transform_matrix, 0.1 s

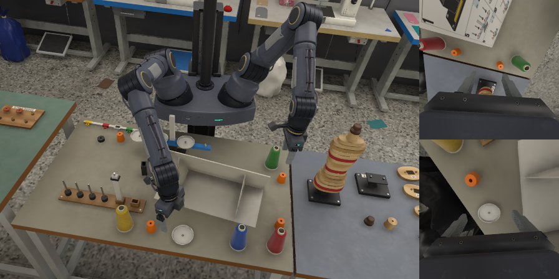R 641 -121 95, 5 9 -100, -87 49 0, 104. L 458 296 237, 0 0 -100, -100 0 0, 60. Base. Camera 1267 -72 1099, -71 7 -70, 3 100 6
right matrix: -0.492 -0.869 0.047 0.641 -0.865 0.495 0.087 -0.121 -0.099 0.002 -0.995 0.095; gripper: 0.104
left matrix: -0.005 -1.000 0.000 0.458 -1.000 0.005 0.000 0.296 0.000 0.000 -1.000 0.237; gripper: 0.060
base: 0.000 0.000 0.000

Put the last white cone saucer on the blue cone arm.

right matrix: -0.599 -0.797 0.077 0.658 -0.790 0.604 0.104 -0.095 -0.129 0.001 -0.992 0.060
